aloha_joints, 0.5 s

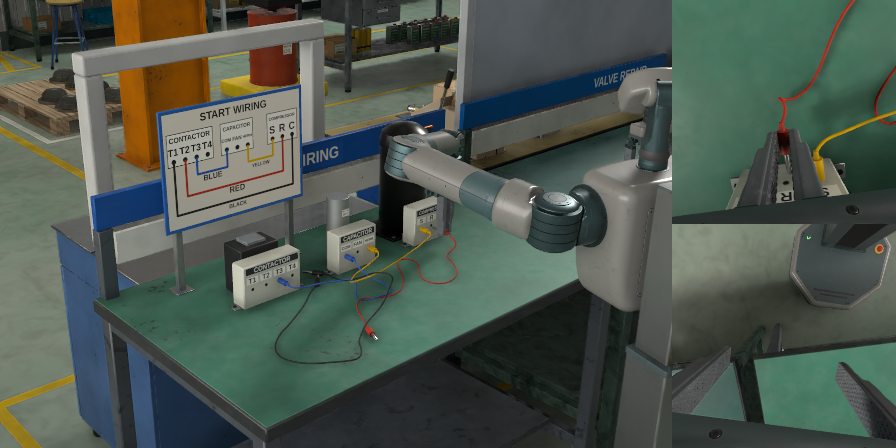R joints 98 59 -58 141 -56 109 -90, 343 -280 256, 0 0 -100, 0 100 0, 128. L joints 97 21 -104 78 98 -80 71, 703 113 59, 1 0 -100, -27 96 0, 14. Torso joints 680. Base. Camera -1347 1407 1066, 84 -39 -38, -42 -91 0
[1.686, 0.373, -1.819, 1.356, 1.713, -1.391, 1.231, 0.11, 1.709, 1.023, -1.010, 2.469, -0.969, 1.910, -1.568, 1.00, 0.680, 0.000, 0.000, 0.000]

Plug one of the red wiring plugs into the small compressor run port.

[1.677, 0.345, -1.810, 1.277, 1.718, -1.403, 1.181, 0.00, 1.709, 1.023, -1.010, 2.469, -0.969, 1.909, -1.567, 1.00, 0.680, 0.000, 0.000, 0.000]
